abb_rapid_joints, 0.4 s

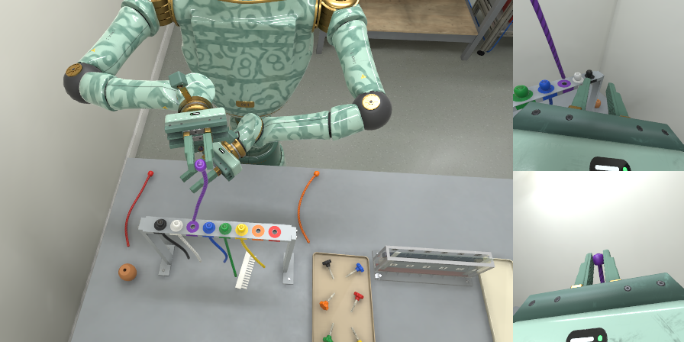R joints 87 26 -79 109 8 -79 -72, 591 -24 623, 94 24 26, 25 -97 0, 18. L joints 84 20 -107 109 -4 -56 -61, 496 -100 371, 70 -70 -14, -70 -71 -1, 30. Torso joints 444. Base. Camera 887 95 1109, -51 -4 -86, -7 100 0
T_ROB_R: MoveAbsJ [87.3,25.8,-78.7,109.4,8.3,-78.9,-72.4], vmax, fine, tool0;
T_ROB_R: g_MoveTo 18.3;
T_ROB_L: MoveAbsJ [83.9,19.7,-107.4,109.4,-4.3,-56.0,-61.0], vmax, fine, tool0;
T_ROB_L: g_MoveTo 30.4;
Set_torso [443.8];
Set_base [0.0,0.0,0.0];

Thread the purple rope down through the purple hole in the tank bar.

T_ROB_R: MoveAbsJ [87.4,25.9,-78.8,109.0,8.1,-78.4,-72.5], vmax, fine, tool0;
T_ROB_R: g_MoveTo 0.4;
